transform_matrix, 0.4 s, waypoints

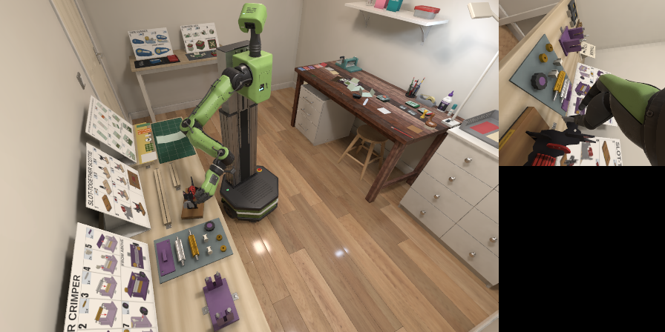R 406 -644 140, -35 -65 -67, 82 -56 12, 4, tips 15 33 124, 15 61 126, 6 44 74, -10 40 66. Base. Camera 1038 -883 940, -55 47 -69, 65 76 0
matrix: 0.452 0.821 -0.350 0.406 0.510 -0.559 -0.653 -0.644 -0.732 0.117 -0.672 0.140; gripper: 0.004; thumb: 0.015 0.033 0.124; index: 0.015 0.061 0.126; middle: 0.006 0.044 0.074; ring: -0.010 0.040 0.066
base: 0.000 0.000 0.000

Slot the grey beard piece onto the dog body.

matrix: 0.437 0.827 -0.354 0.406 0.507 -0.551 -0.662 -0.639 -0.743 0.110 -0.660 0.147; gripper: 0.012; thumb: 0.015 0.025 0.124; index: 0.015 0.069 0.126; middle: 0.006 0.043 0.073; ring: -0.010 0.040 0.065
